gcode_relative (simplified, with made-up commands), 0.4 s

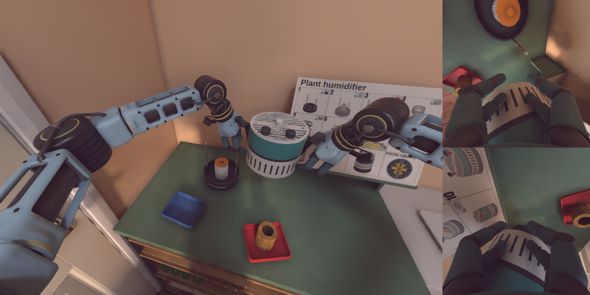R 576 -115 1063, 36 30 -88, -93 11 -34, 32, tips 19 -24 131, 19 24 131, -19 24 131, -19 -25 131. L 604 87 1064, 27 -38 -88, 93 -14 34, 32, tips 18 24 131, 19 -24 131, -19 -24 131, -19 24 131. Base. Head 16 39. Camera 138 24 1423, 75 22 -63, 28 -96 0

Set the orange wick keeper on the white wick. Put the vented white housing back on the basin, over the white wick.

T1 G91 G1 X11.8 Y36.3 Z-0.2
T2 G91 G1 X11.8 Y35.3 Z0.1 A0.0 B0.0 C0.0 S32.6
